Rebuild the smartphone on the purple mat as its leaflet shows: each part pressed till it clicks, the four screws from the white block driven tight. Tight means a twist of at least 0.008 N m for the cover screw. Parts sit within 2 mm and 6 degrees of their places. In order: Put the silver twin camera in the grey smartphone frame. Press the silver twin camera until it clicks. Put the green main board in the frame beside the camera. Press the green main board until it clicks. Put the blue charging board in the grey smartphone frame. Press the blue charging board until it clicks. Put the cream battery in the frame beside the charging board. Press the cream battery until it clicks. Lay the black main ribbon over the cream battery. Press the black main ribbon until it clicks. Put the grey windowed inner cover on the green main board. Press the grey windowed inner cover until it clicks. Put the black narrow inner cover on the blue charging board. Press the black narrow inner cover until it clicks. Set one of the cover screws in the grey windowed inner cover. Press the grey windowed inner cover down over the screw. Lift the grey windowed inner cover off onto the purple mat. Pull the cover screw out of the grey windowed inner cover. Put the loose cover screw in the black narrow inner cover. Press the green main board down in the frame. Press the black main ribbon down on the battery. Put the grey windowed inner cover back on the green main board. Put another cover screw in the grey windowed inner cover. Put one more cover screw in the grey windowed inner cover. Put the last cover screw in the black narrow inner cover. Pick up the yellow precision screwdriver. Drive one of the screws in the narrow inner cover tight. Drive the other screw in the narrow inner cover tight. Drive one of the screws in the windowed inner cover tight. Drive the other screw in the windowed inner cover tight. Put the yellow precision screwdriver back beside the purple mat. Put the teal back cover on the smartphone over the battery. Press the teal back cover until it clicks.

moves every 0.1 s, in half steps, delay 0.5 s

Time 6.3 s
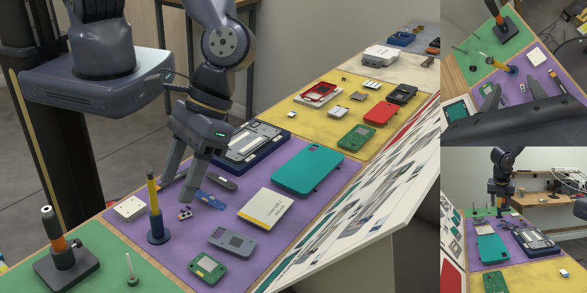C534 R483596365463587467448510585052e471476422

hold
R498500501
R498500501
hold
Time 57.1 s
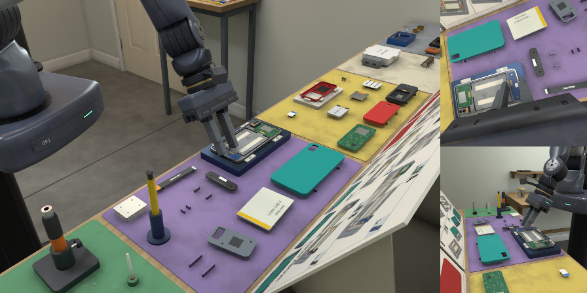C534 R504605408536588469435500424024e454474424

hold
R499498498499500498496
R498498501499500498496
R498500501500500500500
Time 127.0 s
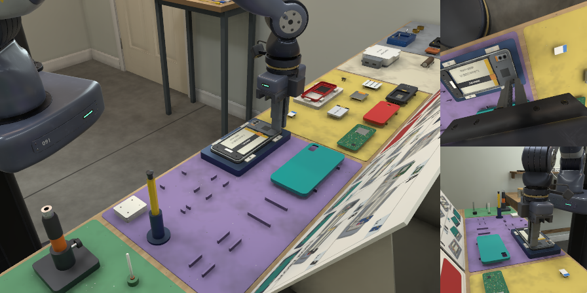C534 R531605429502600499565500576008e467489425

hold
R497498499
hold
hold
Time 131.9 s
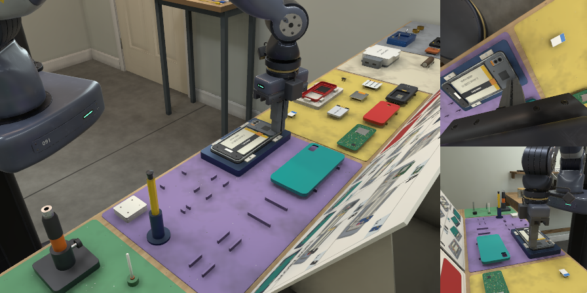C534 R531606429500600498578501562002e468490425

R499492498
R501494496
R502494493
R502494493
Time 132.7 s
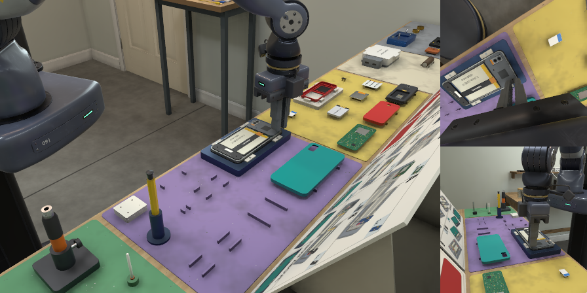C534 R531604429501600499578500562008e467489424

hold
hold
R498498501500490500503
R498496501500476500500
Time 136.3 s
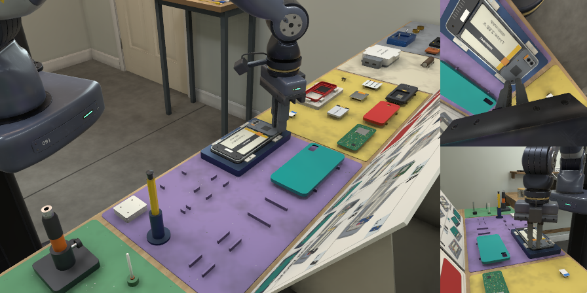C534 R532606431501600501463500593007e468490425

hold
hold
hold
hold
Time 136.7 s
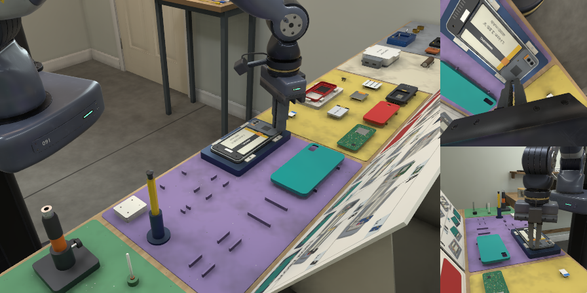C534 R532606431501600500463500593007e468490425

hold
hold
hold
hold
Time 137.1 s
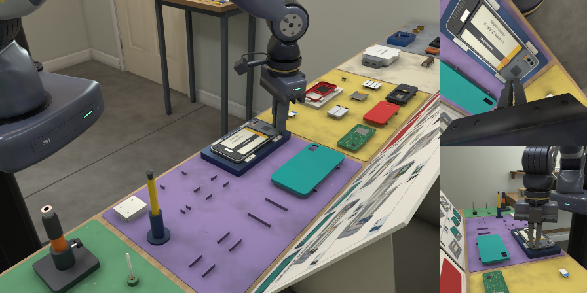C534 R532606431501600500463500593007e468490425

hold
hold
hold
hold
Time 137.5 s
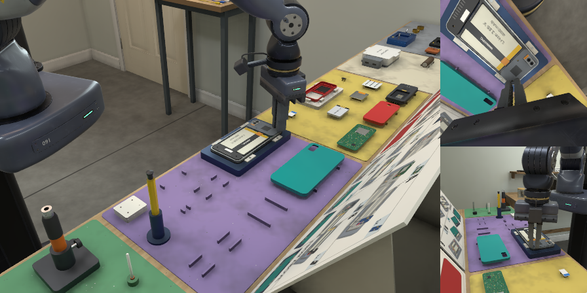C534 R532606431501600500463500593007e468490425

hold
hold
hold
hold
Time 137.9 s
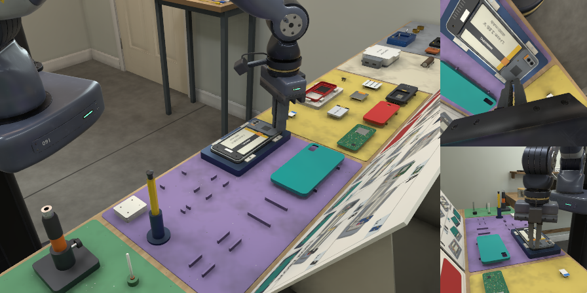C534 R532606431501600500463500593007e468490425

hold
hold
hold
hold
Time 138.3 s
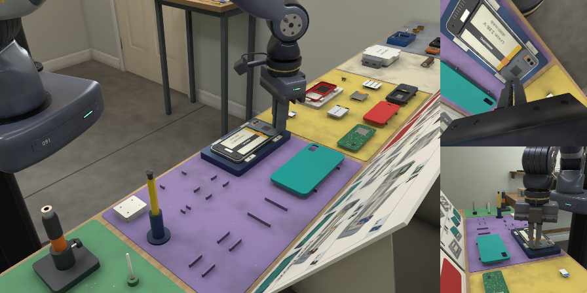C534 R532606431501600500463500593007e468490425

hold
hold
hold
hold
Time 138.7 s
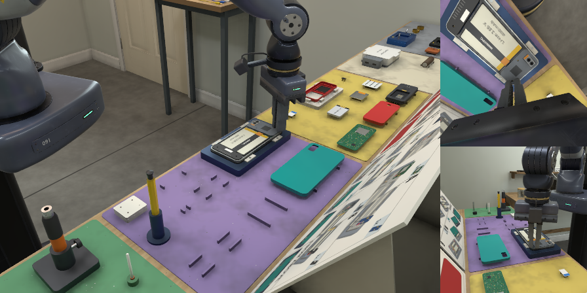C534 R532606431501600500463500593007e468490425

hold
hold
hold
hold
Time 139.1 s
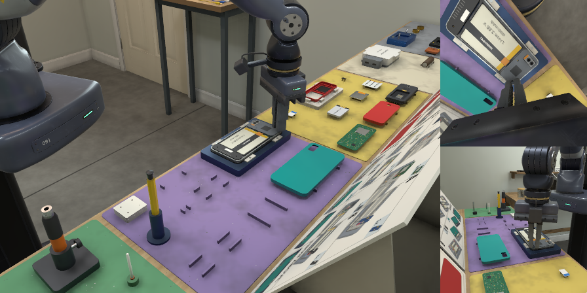C534 R532606431501600500463500593007e468490425

hold
hold
hold
hold
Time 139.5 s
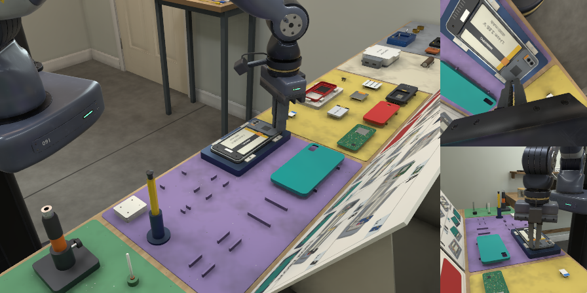C534 R532606431501600500463500593007e468490425

hold
hold
hold
hold
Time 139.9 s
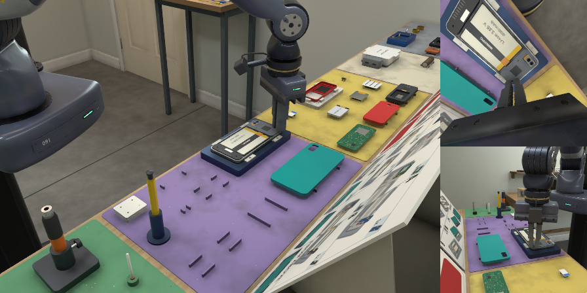C534 R532606431501600500463500593007e468490425

R498498501
hold
hold
R496498501
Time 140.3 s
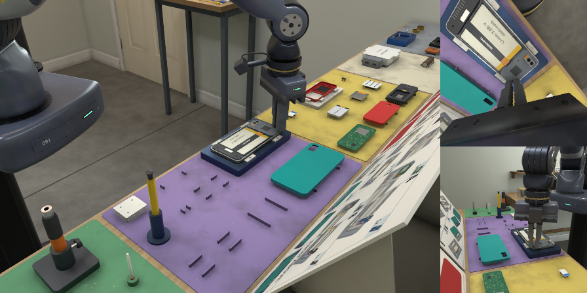C534 R532606431501600500463500593007e468490425

hold
hold
hold
hold
hold
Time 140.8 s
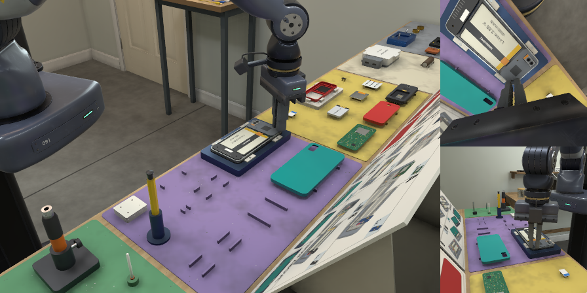C534 R532606431501600500463500593007e468490425

hold
hold
hold
hold
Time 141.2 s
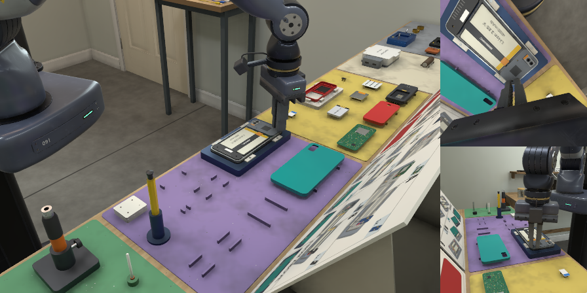C534 R531606431501600500463500593008e468490425

hold
hold
hold
hold
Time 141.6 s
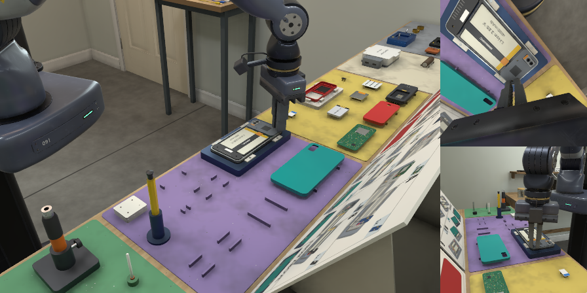C534 R531606431501600500463500593008e468490425

hold
hold
hold
hold
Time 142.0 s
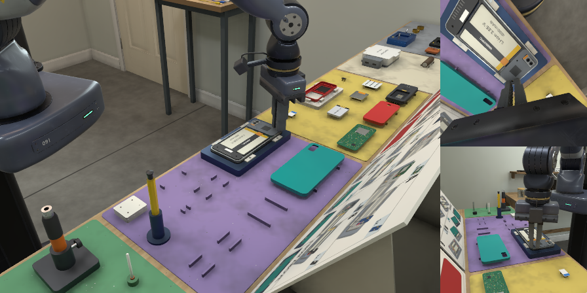C534 R531606431501600500463500593007e468490425

hold
hold
hold
hold
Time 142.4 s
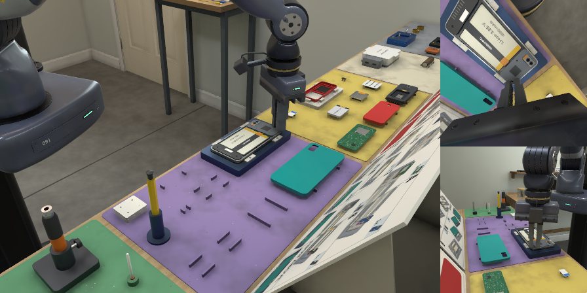C534 R531606431501600500463500593007e468490425

hold
hold
hold
hold
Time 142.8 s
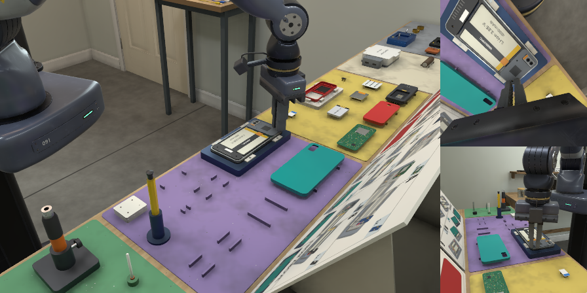C534 R531606431501600500463500593007e468490425

hold
hold
hold
hold
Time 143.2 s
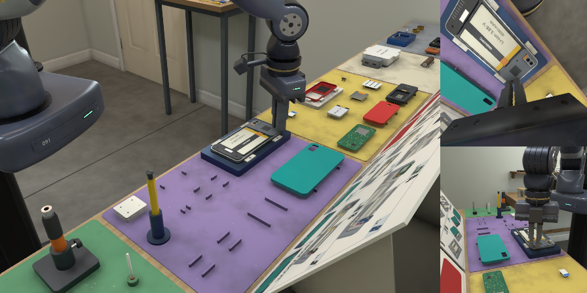C534 R531606431501600500463500593007e468490425

hold
hold
hold
hold
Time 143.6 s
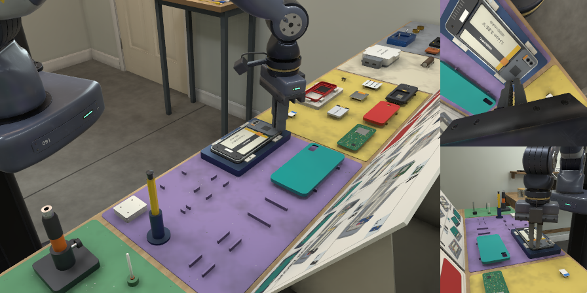C534 R531606431501600500463500593007e468490425

hold
hold
hold
hold
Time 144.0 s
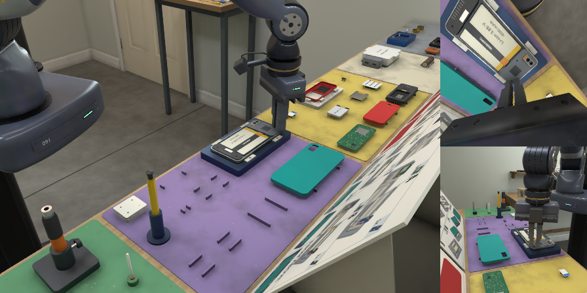C534 R531606431501600500463500593007e468490425

hold
hold
hold
hold
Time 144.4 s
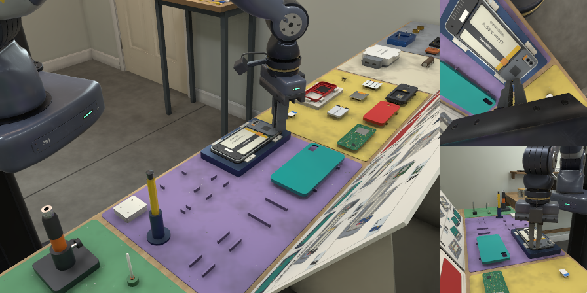C534 R531606431501600500463500593007e468490425

hold
hold
hold
hold
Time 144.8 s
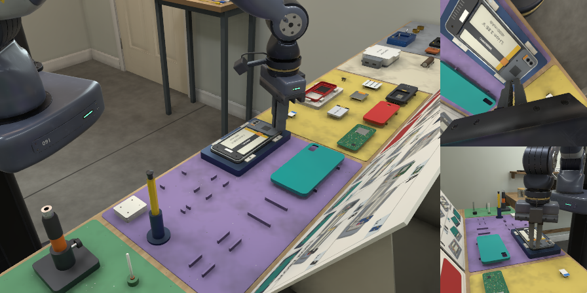C534 R531606431501600500463500593007e468490425

hold
hold
hold
hold
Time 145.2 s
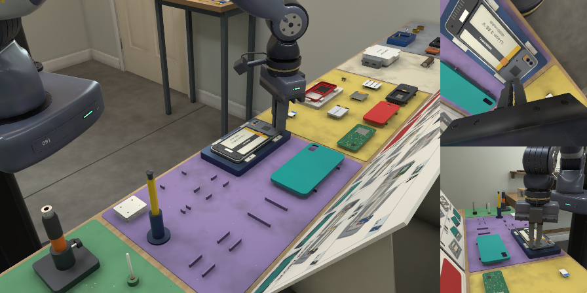C534 R531606431501600500463500593007e468490425

hold
hold
hold
hold
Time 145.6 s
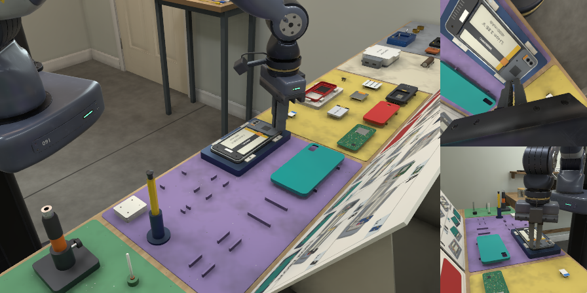C534 R531606431501600500463500593007e468490425

hold
hold
hold
hold
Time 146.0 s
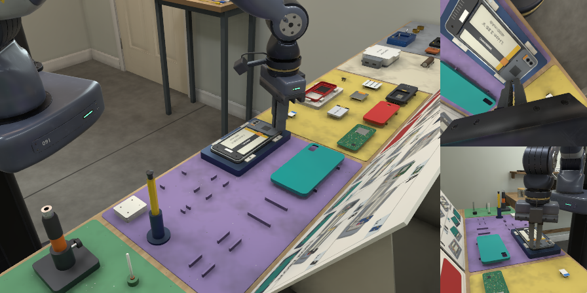C534 R531606431501600500463500593007e468490425

hold
hold
hold
hold
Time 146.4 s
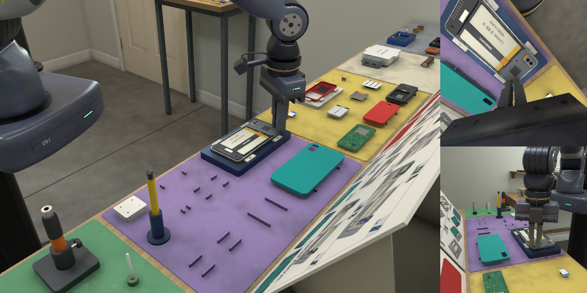C534 R531606431501600500463500593007e468490425

hold
hold
hold
hold
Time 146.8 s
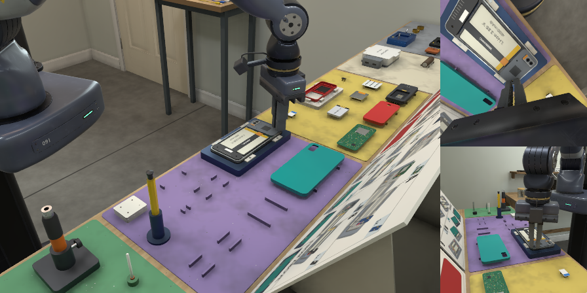C534 R531606431501600500463500593007e468490425

hold
R497496499
hold
hold
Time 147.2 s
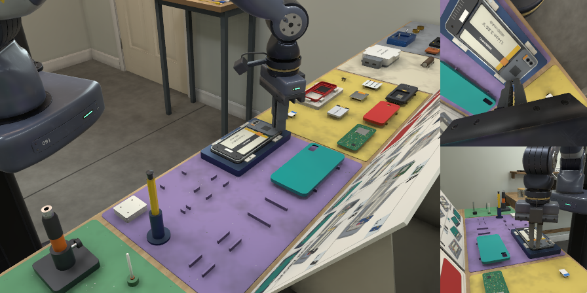C534 R531606431501600500463500593007e468490425

hold
hold
hold
R499498498501504497500
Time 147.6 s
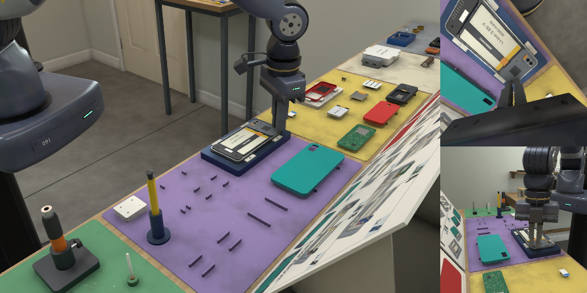C534 R531606431501600500463500593007e468490425

R499498496501508497500
R499498496500518500500
R499498496500528500500
R497500497500532500500
R497498497500532500500
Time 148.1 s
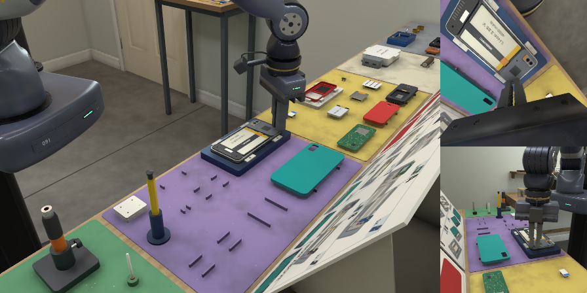C534 R531606431501600500463500593007e468490425

R497498499500532500500
R499498498500530500500
R499500498500518500500
hold
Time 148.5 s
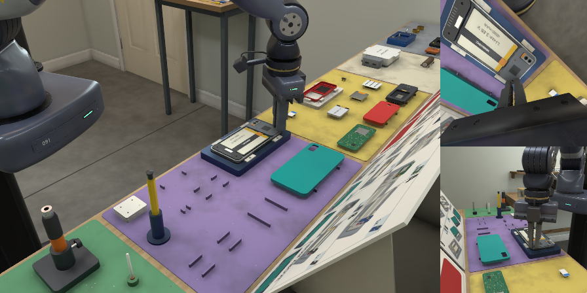C534 R532606431502600501476500597007e468490425

R497498499
hold
hold
hold
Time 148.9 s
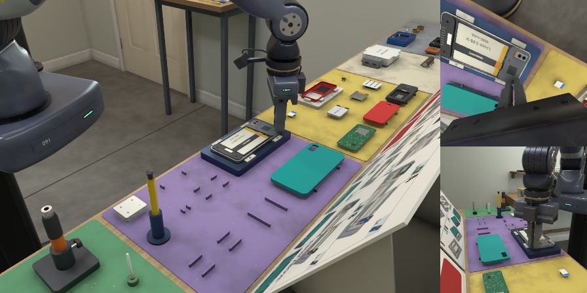C534 R532606431502600500500500600007e468490425

R498498501
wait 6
R496496501
hold
hold
hold
hold
hold
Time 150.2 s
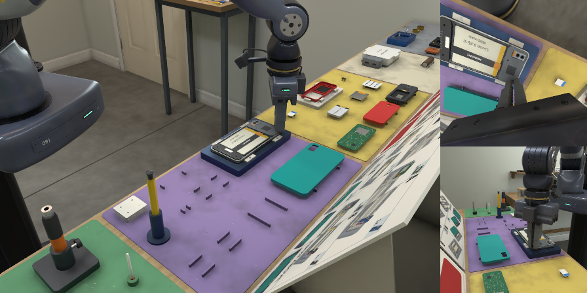C534 R532606431502600500503500600007e468490425

hold
hold
hold
hold
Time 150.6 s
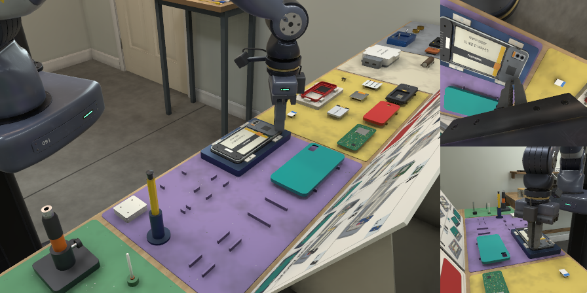C534 R532606431502600500503500600007e468490425

hold
hold
hold
hold
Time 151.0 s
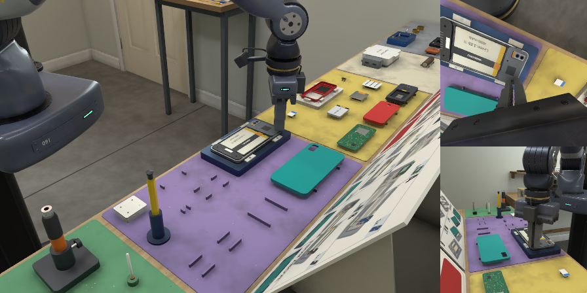C534 R532606431502600500503500600007e468490425

hold
hold
R499498498
R499498496
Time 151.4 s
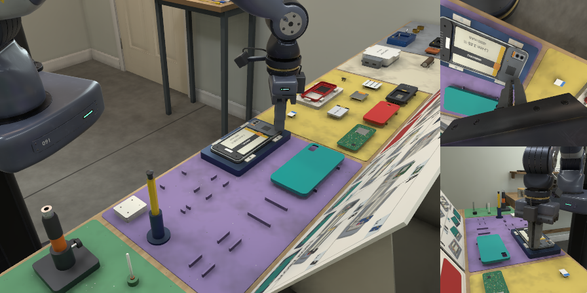C534 R532606431502600500503500600007e468490425

R497494497
R497492497500500500505
R499492496
R501492496500504500500
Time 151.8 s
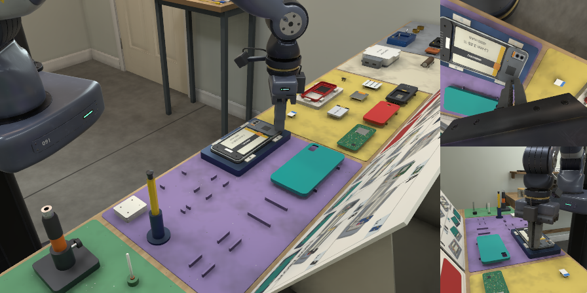C534 R532606431502600500503500600007e468490425

R503494495499530498500
R502498493499560498500
R499498492500580500500
R495498491502588499500
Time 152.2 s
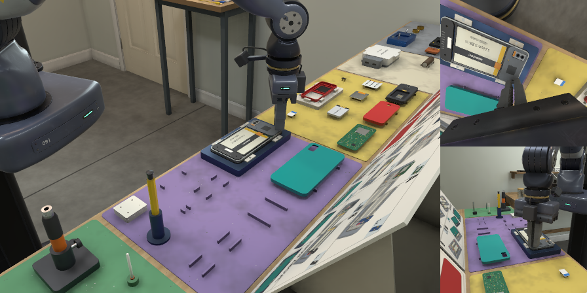C534 R532605430502600500503500600008e468490425

R493498492502590499500
R491498492500590500500
R492498494500586500500
R492498496499580498500
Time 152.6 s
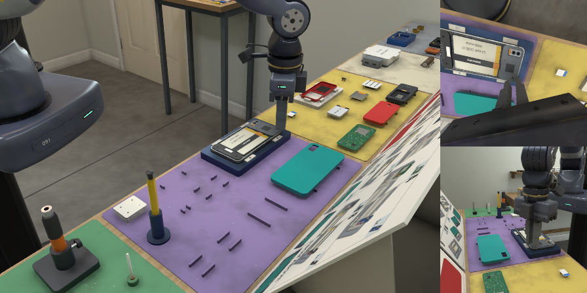C534 R532604430502600499526500597012e468489425

R492498496499568498500
R493498498500554500500
R496498499500530500500
hold
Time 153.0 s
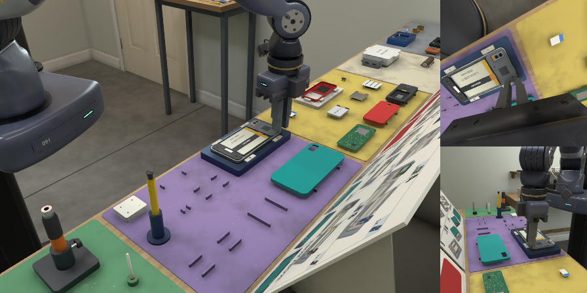C534 R532604428501600498581500559012e468489424

hold
hold
hold
hold
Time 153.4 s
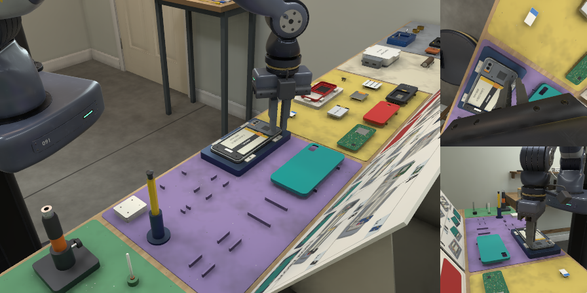C534 R530604427500600498599500511012e467489424

hold
R497500499500488500503
R498500501500472500500
R501500502500452500495
R503500503500434500500
R503500503500426500500
R501500504500428500500
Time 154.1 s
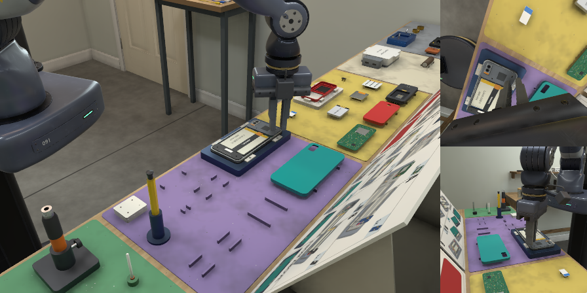C534 R530604428500600498600500507012e467489424

R501500504500444500500
R501500502500464500500
R500498500500482500500
hold
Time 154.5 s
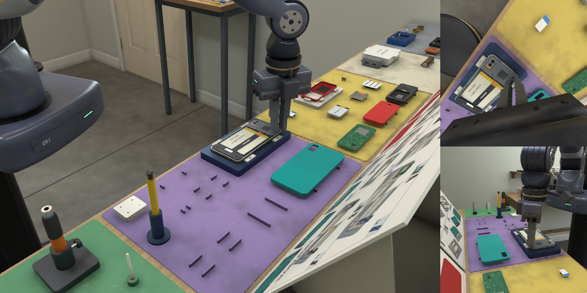C534 R531604428501600498592500540009e467489424

hold
hold
hold
hold
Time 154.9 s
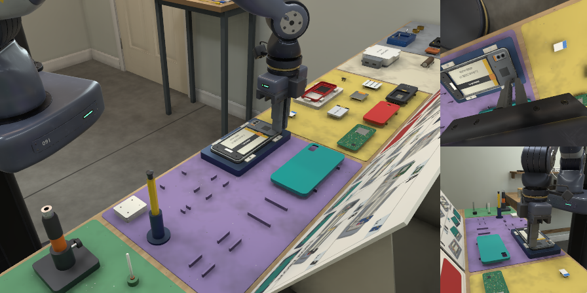C534 R532605429502600498566500575009e468490425

hold
R496498499
R496500499
R496502501
R496502501
R494502502
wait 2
